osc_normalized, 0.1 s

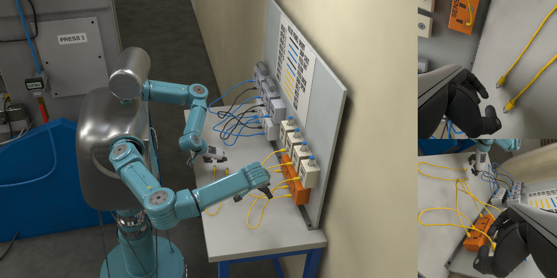R 533 -375 266, 50 0 -87, 0 100 0, 12, tips 17 28 106, 18 66 107, 6 43 74. L 407 45 55, 5 46 -88, -99 12 0, 8, tips 17 -29 105, 18 -61 106, 6 -43 73. Base. Camera 218 -1319 1245, 10 79 -61, 99 -14 -2

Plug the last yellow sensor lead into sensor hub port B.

[0.000, 0.000, 0.000, 0.000, 0.000, 0.000, 0.76, 0.000, 0.000, 0.000, 0.000, 0.000, 0.000, 0.000, 0.000, 0.000, 0.000, -0.001, -0.012, 0.000, 0.000, 0.000, 0.75, 0.000, 0.000, 0.000, 0.000, 0.000, 0.000, 0.000, 0.000, 0.000, 0.000, 0.000, 0.000]
